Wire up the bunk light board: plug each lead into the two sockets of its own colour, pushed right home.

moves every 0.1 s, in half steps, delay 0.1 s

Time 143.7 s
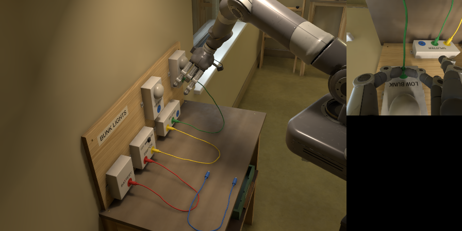C535 R504700608449585515462493408006t500483659i530595676m500512660r470595676e552587516

hold
R490500502
R488500502
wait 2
R487500504
R485500505
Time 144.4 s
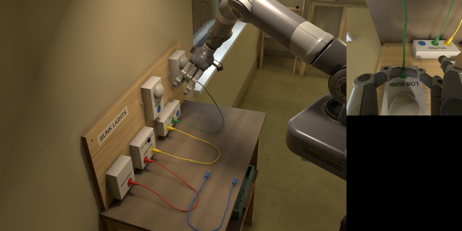C535 R504700608449585515461493408006t500483659i530595676m500512660r470595676e552587516

R483500505
R481500505
hold
R488502500t500521485m500471480
R496502499t500518489m500478487
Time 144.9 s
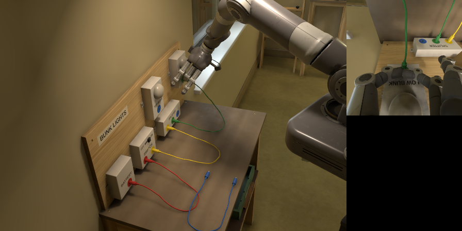C535 R501699609448584515462493408000t500486657i530595676m500504655r470595676e551588517

Rt500518489m500478486
hold
Rt500519488m500476484
hold
hold
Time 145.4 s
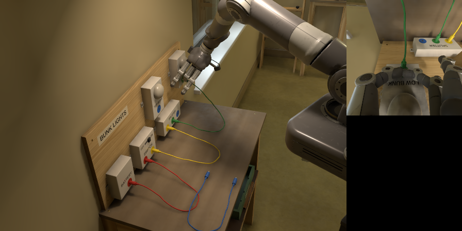C535 R501699609448584515462493408000t500487658i530595676m500504656r470595676e551588517

Rt500516489i500494502m500480487r500492503
Rt500512492i500492503m500485491r500491504
R500500500t500509493i500497502m500488493r500497502
Rt500500496i500514494m500501498r500514493
Rt500489501i500524487m500516503r500521489
Rt500486502i500523487m500522504r500529482
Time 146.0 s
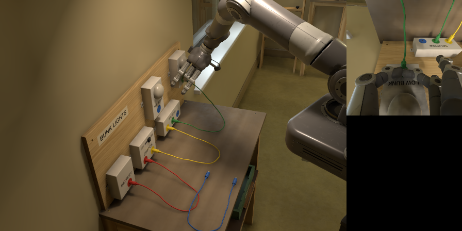C535 R501699609448584515462493408000t500485657i530598676m500505655r470597675e551588517

Rt500489501i500516489m500518504
Ri500514489m500508502r500515489
Rt500498499
hold
Rt500501500m500499500
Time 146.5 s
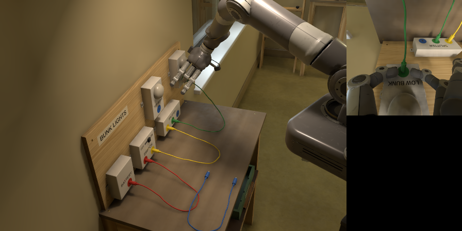C535 R501699609448584515462493408027t500474657i530623658m500524660r470624658e551588517

R502502500
R502506500i500501499m500499500
R504510497m500499500
R504512497
R506512497t500501500m500499500
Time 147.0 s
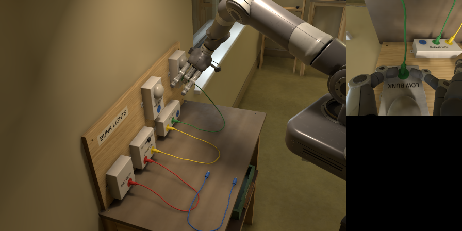C535 R502701609448584515462493408025t500475658i530625657m500523660r470624657e551589517

R506512497
R506512497500498500500
R504510497
R502506500
hold
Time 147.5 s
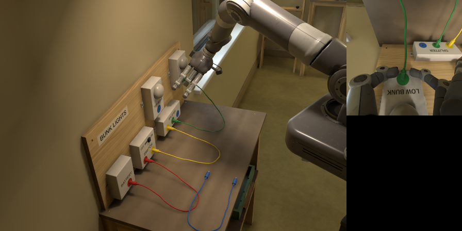C535 R503704608448584514462493408024t500475658i530625657m500522660r470624657e551590518

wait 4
R502500500
hold
hold
hold
R500498500t500504500m500495500
R500496500
Rt500504500m500495500
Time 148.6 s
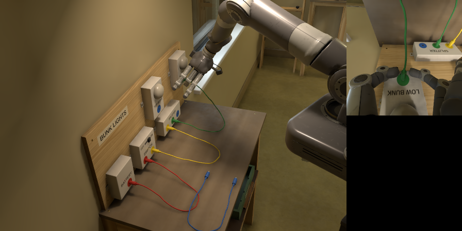C535 R503704608448584514462493408020t500477658i530625657m500520660r470624657e551590518

Rt500504500m500495500
Rm500495500
Rt500503500m500495500
Rt500502498i500499501m500495497
Rt500509494i500494505m500484490r500495504
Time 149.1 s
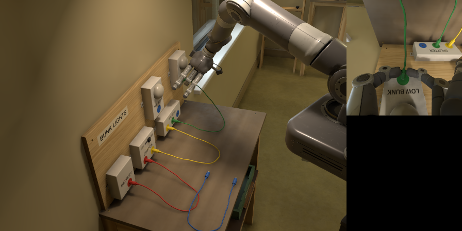C535 R503704608448584514463493408011t500481658i530625657m500514661r470624657e551590518

R500498500t500515490i500493506m500475482r500493506
R500494502t500517489i500492506m500473481r500492506
R500490502t500518490i500492506m500472482r500492506
R495490505i500492506r500492506
R489494506i500492505r500492505
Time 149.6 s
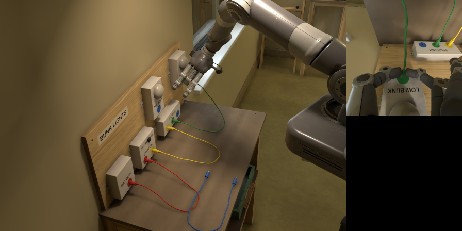C535 R503703609449585514463493408007t500483657i530613666m500513659r470613666e551589518

R483496507i500492505m500472481r500492505
R479496509i500492505r500492505
R479494509i500492505r500492505
R477494508i500492505r500492505
R477496508i500493503r500493503
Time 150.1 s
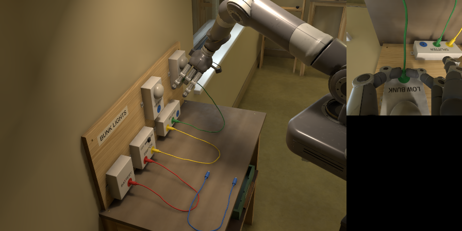C535 R502703609448584514463493408007t500483656i530601674m500513659r470601674e551591518

hold
hold
R483498507500500500500i500498501r500498501
R481498507
hold
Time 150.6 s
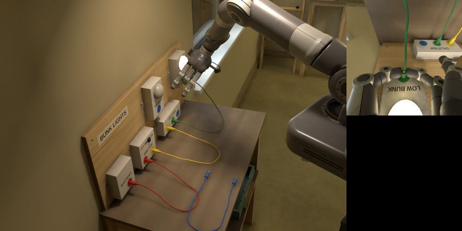C535 R502703609449585514462493408007t500483656i530595676m500513659r470595676e551591518

hold
R488498504
R494498501
R498498500
R500498500
hold
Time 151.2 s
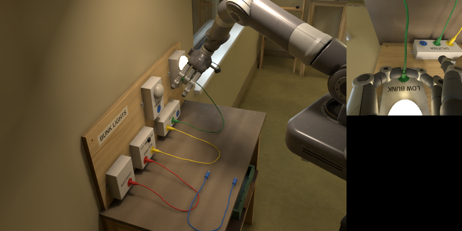C535 R502703609448584514462493408007t500483657i530595676m500513659r470595676e551590518

hold
Rt500509495m500484491
Rt500500499m500499500
Rt500499500m500501500
Rt500498500m500502500
Rt500497500m500502500
Rt500493501i500509496m500506500r500509496
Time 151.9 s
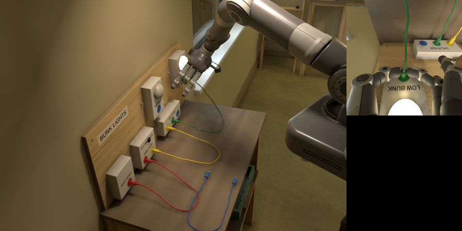C535 R502702609448584514462493408012t500481657i530595676m500516660r470595676e551590518

Ri500519490m500507500r500517491
Rt500497500i500519489r500520488
Rt500499500i500514490m500502500r500519487
Ri500510492r500513490
Ri500510492r500508493
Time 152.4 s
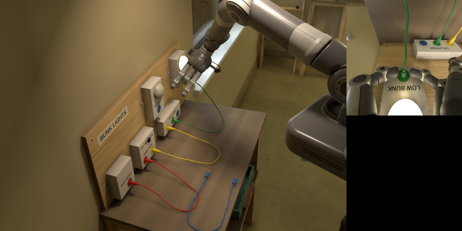C535 R502702609448584514462493408024t500475657i530617663m500522660r470621661e551590518

Rr500503497
Rr500505496
Ri500501499
R507490495
R520474487500502500500
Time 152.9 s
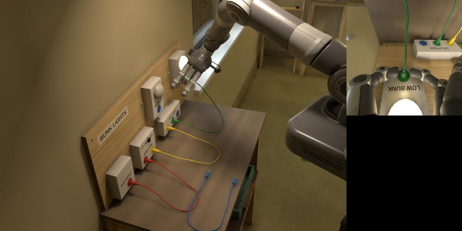C535 R502702609449585514462493408024t500475657i530623658m500522660r470624657e551589517

R529472465500510500500i500502498
R535490431500522502500
R535508405500530502500
R537518393500534500500e485440423
R541524390500536500500e485450421
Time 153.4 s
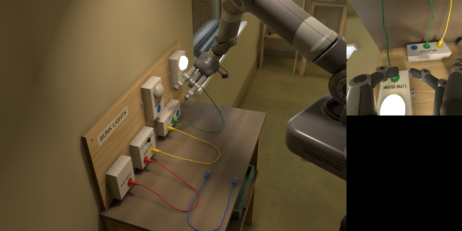C535 R512700590451583526443492418024t500475657i530623659m500522660r470625657e550572502

R542526388500538500500e485460421
R540526386498538500500e478472416
R540524386500536500500e469484408
R536526387500536500500e461498399
R529528390500538500500
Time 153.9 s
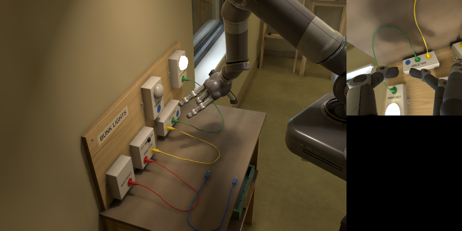C535 R523707558462583541418491443024t500475657i530623659m500522660r470625657e543566478

R521532395502540500500
R511534397502540500500
R499536397502542502500
R489540398502542502500
R480542402502542500500
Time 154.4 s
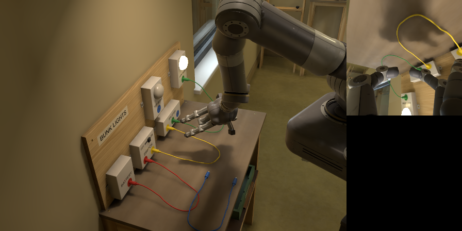C535 R526715533478582553404491475024t500475657i530623659m500522660r470625657e535572450

R470546402502544500500
R465550398502546500500
R465552396502546500500
R465550398502544500500
R472548413502538500500
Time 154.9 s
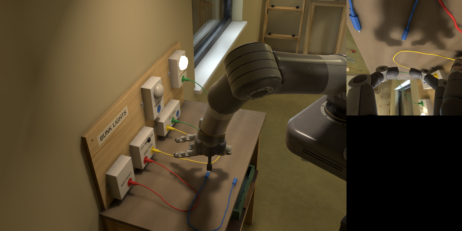C535 R518729505503581558402490518024t500475657i530623659m500522660r470625657e536592411

R479546433502532500500
R488544463500520500500
R497536492
R503522504
R503508504500500500500
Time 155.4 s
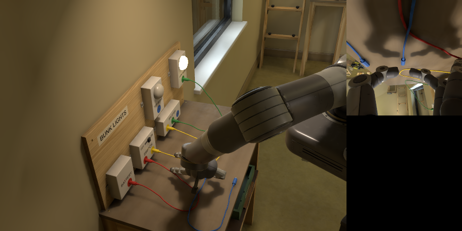C535 R514740493514580558408490537024t500475657i530623659m500522660r470625657e539610397

hold
hold
hold
hold
hold
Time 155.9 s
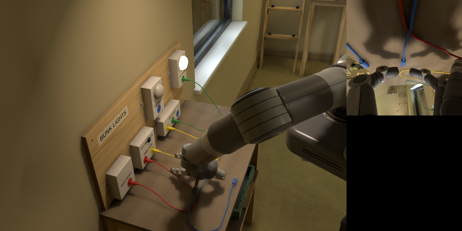C535 R514741493514580558408490537024t500475657i530623659m500522660r470625657e539611397

R501512506
R500526512498498500500
R500528512
R499524506
R502520502
R502514500
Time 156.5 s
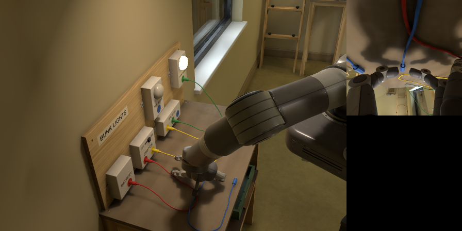C535 R514747495514581557407490536024t500475657i530623659m500522660r470625657e536616400

Ri500503497
R500502500
Rt500501501i500504496
R498502500500500498500
Ri500504495
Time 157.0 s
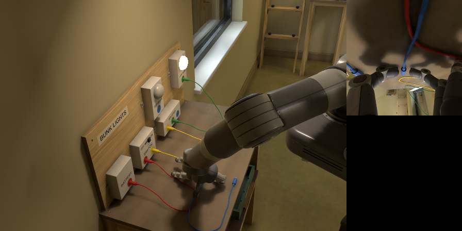C535 R515748495514581557407490536023t500476657i530624658m500522660r470625657e536616400

hold
Rt500504500i500502498m500496500
Rt500505500i500501499
Rm500495500
Rt500503500m500495500
Rt500503500m500495500
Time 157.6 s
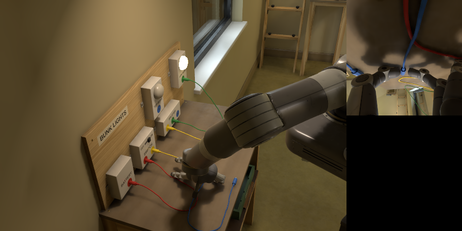C535 R514748495514581557407490536015t500480657i530623658m500518660r470625657e536616400

Rt500503500m500495500
Rt500503500m500495500
Rt500499500m500500501
R500498502t500502499i500500499m500495498r500497502
R502482502t500503498i500499501r500496503
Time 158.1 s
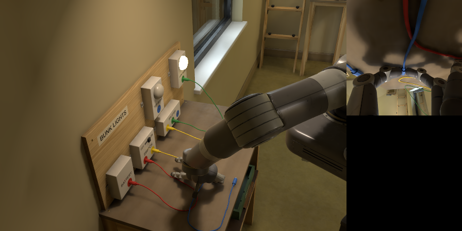C535 R514748495514581557407490536008t500482658i530623658m500513660r470625657e536616400

R501462506500498500500i500499501m500495497r500495504
R501450528501486506500t500504498m500495497r500496504
R501452555502472510500i500499501m500494497r500496504
R501468569502466514500t500505498i500497502m500493497r500493505
R500486571500464514500i500497503m500492496r500497502
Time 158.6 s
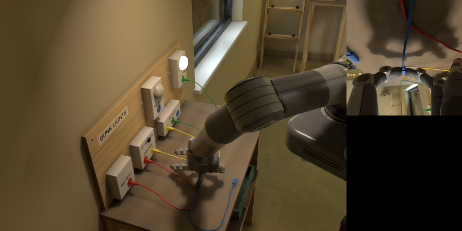C535 R514737503501581559404485522007t500482658i530620661m500512660r470619662e534602408

R500494573501462516500t500506497i500497502m500491495r500497502
R498496575499460516500t500507497i500495504m500490495r500495503e462478614
R500496575497460517500e464488627
R500496575497460517500t500507496i500496503m500489494
R499496577495458517500t500508496i500499500m500487493
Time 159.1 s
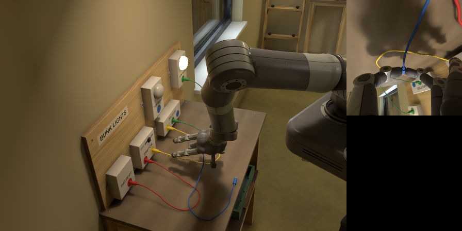C535 R513735523468579553405471487006t500483658i530614666m500512661r470611668e524597440

R501496579493458517500t500509495
R500494585491456518500i500499500m500486492e502520660
R498494600489450520500i500497502m500485491e507548655
R499494608485444521500e514570650
R503496603483444517500t500510494i500497502m500484490r500499501e533564653
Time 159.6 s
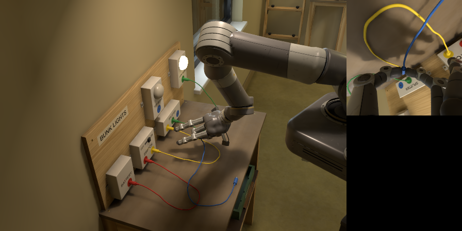C535 R511734547438574526425454452006t500483658i530611667m500512661r470610668e524606481

R504496599484448513500
R504496588486456510500t500511493i500498501m500482489r500498501
R503496579485460509500
R500496573487464508500t500512493i500498501m500481488r500498501
R493502566489470506500
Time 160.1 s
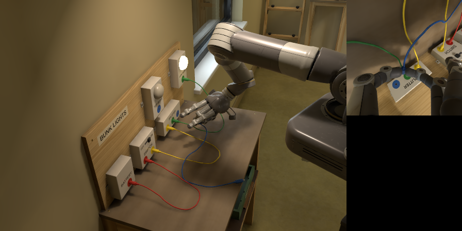C535 R511732568427568488455440434006t500483658i530608669m500512661r470608669e537616511

R479512558490476504500t500513492i500497502m500480487r500497502
R468518550492480503500t500512493i500494504m500481489r500494504
R467518534t500511494i500492504m500483490r500492504e529552526
R472514517500498502500t500513492i500492504m500480487r500492504
R481506505t500515491i500494503m500477485r500494503
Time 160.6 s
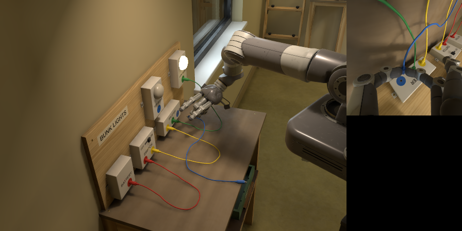C535 R505736582430563467472433431006t500483659i530600673m500512661r470601673e552632527

Rt500512493i500494503m500482489r500494503
Rt500510494m500484491
hold
Rr500499500
hold
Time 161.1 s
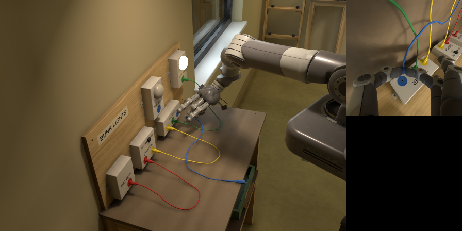C535 R504737583429563467472433431006t500483659i530594677m500512661r470594677e551633527

hold
hold
R508502497510502496500
R519502491523504492500
R528504485535506488500t500511493i500501500m500483489r500501500
R534506482542508487500m500482489
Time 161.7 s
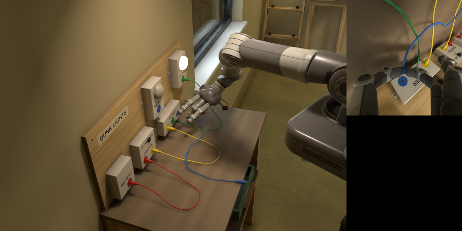C535 R506737582431569477469443424006t500483659i530594677m500512661r470594676e543627519

R539516481546508484500t500514491m500479486e425488401
R540526483548508484500t500516490m500476483e432512396
R536532484542508485500t500518489m500473481
R529534489533506489500t500519487m500471478
R517532495519502493500t500520486m500470477
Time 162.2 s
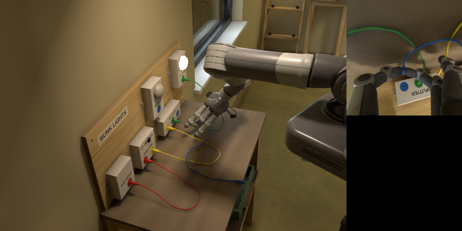C535 R516742578440579509458478412006t500483659i530595677m500512661r470595676e529628499

R508528499508502497500t500518487i500499500m500472479r500499500
R504522497t500520486i500497501m500470477
R501520494
Rr500501500
hold
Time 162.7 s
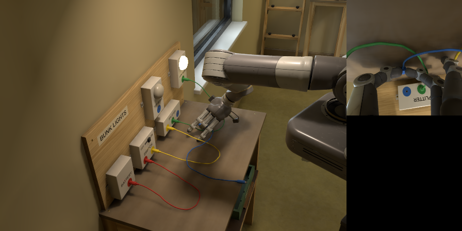C535 R518746579441580515455484412006t500483659i530600674m500512661r470593676e528631496

Rt500517488i500496502m500473481
Rt500508495i500498501m500488493r500499500
Rt500499500i500501500m500501500
Rt500498500i500500501m500502500
Rt500496500i500499501m500503500
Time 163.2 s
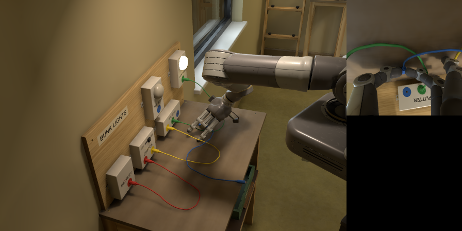C535 R518747578442580515455484412007t500483659i530603672m500513661r470593676e528631496

Rt500495500i500498501m500505500
Rt500493500i500504497m500508500r500513494
Rt500496499i500512492r500517491
Ri500515490m500504499r500520488
Ri500512491r500518488
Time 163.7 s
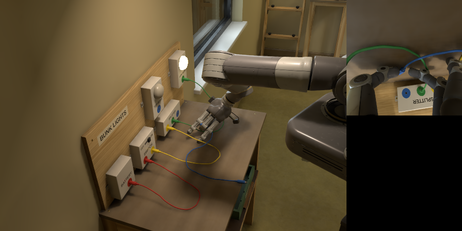C535 R518748578442580516456486411021t500476658i530614665m500521661r470609668e528632495

Ri500512490r500514490
Rt500500501i500508493r500508493
Ri500504497r500504497
hold
R500504498i500499501
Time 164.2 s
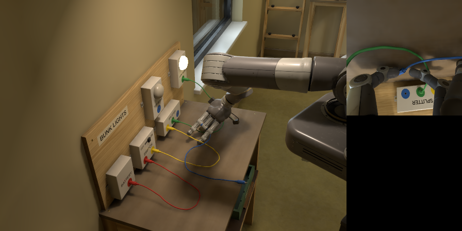C535 R518748578443580518456488411021t500477658i530626656m500521660r470624657e527632494

R501504496t500500501
R503506495t500500501
hold
hold
hold
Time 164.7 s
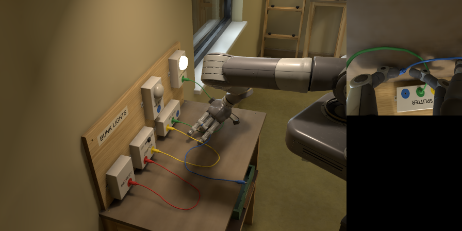C535 R519748578443580518456489411021t500477658i530624657m500521660r470624657e527632494

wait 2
R500502498498506500500t500497501m500502500
R500498500500516498500
R498496500499526496500t500496501
R496498499499532496500e482490454
R498500498499536496500t500499500
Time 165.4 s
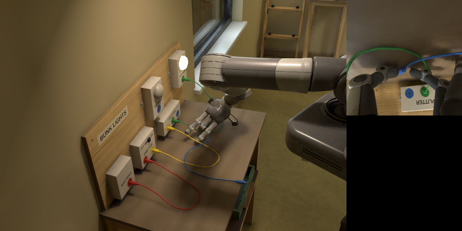C535 R518747578447581526444489418025t500475658i530624657m500523660r470624657e525631490

R498502500497538496500t500501500
R498502500497536496500e487492458
R498502500499530496500t500501500
R498504498500522498500
R500506498500514500500
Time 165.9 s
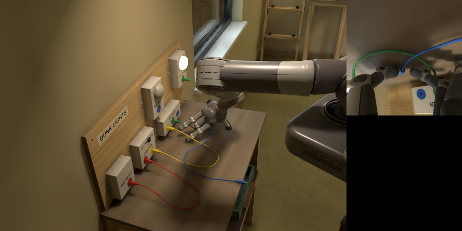C535 R518748578461583540419490442025t500475658i530624657m500523660r470624657e521628478

hold
hold
hold
R500504500
Rt500499500
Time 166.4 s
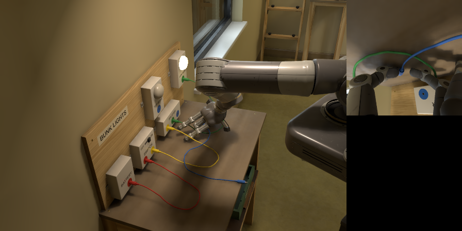C535 R518748579462583541418490444024t500476657i530624657m500523660r470624657e521628477

hold
hold
R500502500500500500500
R500502502t500498501
hold
R500500502t500498502
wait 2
Rt500503501m500496500
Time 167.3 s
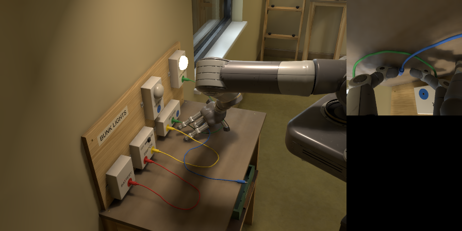C535 R518748579462583542418491444025t500475658i530624657m500523660r470624657e521628477

Rt500505500m500495500
Rm500495500
Rt500504500m500495500
Rt500503500m500495500
Rt500503500m500495500
